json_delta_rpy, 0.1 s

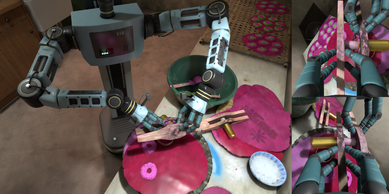R 505 102 226, 42 70 -58, 83 -4 56, 10, tips 18 -12 130, 19 15 131, -19 16 131, -19 -11 130. L 556 193 252, 39 -61 -69, -87 0 -49, 15, tips 19 16 131, 19 -15 132, -19 -15 132, -19 16 132. Camera 879 -62 917, -60 18 -78, 29 96 -1

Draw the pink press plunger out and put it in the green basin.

{"right": {"grip": 0.00}, "left": {"position": {"x": 1.7, "y": -1.2, "z": 2.1}, "rotation": {"roll": 0.1, "pitch": -1.0, "yaw": -0.5}, "grip": 0.00, "thumb": {"thumb_x": 0.0, "thumb_y": -8.9, "thumb_z": -10.7}, "index": {"index_x": 0.0, "index_y": 8.2, "index_z": -18.8}, "middle": {"middle_x": 0.0, "middle_y": 8.2, "middle_z": -18.8}, "ring": {"ring_x": 0.0, "ring_y": -8.0, "ring_z": -18.8}}}
